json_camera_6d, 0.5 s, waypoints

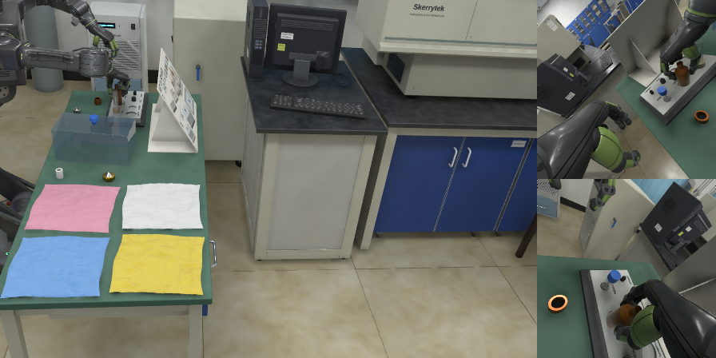R -639 -359 2341, -10 83 55, 63 -37 68, 29, tips 15 23 124, 23 67 125, 6 66 125, -10 43 56, -22 42 51. L -728 -551 2464, -8 83 55, -99 -11 3, 46, tips 15 -16 125, 24 -77 126, 6 -77 125, -10 -40 66, -21 -39 60. Base. Camera 1918, 9 -83 -55
{"right": {"position": [-0.639, -0.359, 2.341], "rotation": [-0.770, -0.414, 0.486, 0.630, -0.371, 0.682], "gripper": 0.029, "thumb": [0.015, 0.023, 0.124], "index": [0.023, 0.067, 0.125], "middle": [0.006, 0.066, 0.125], "ring": [-0.010, 0.043, 0.056], "little": [-0.022, 0.042, 0.051]}, "left": {"position": [-0.728, -0.551, 2.464], "rotation": [-0.085, 0.542, -0.836, -0.993, -0.113, 0.027], "gripper": 0.046, "thumb": [0.015, -0.016, 0.125], "index": [0.024, -0.077, 0.126], "middle": [0.006, -0.077, 0.125], "ring": [-0.010, -0.040, 0.066], "little": [-0.021, -0.039, 0.060]}, "base": [0.000, 0.000, 0.000]}

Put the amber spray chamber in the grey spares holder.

{"right": {"position": [-0.640, -0.350, 2.347], "rotation": [-0.770, -0.415, 0.485, 0.630, -0.370, 0.683], "gripper": 0.014, "thumb": [0.016, 0.035, 0.122], "index": [0.023, 0.059, 0.124], "middle": [0.005, 0.061, 0.123], "ring": [-0.010, 0.043, 0.056], "little": [-0.022, 0.042, 0.051]}, "left": {"position": [-0.728, -0.551, 2.464], "rotation": [-0.085, 0.544, -0.835, -0.993, -0.113, 0.027], "gripper": 0.046, "thumb": [0.015, -0.015, 0.125], "index": [0.024, -0.077, 0.126], "middle": [0.006, -0.078, 0.126], "ring": [-0.010, -0.040, 0.066], "little": [-0.021, -0.039, 0.059]}, "base": [0.000, 0.000, 0.000]}
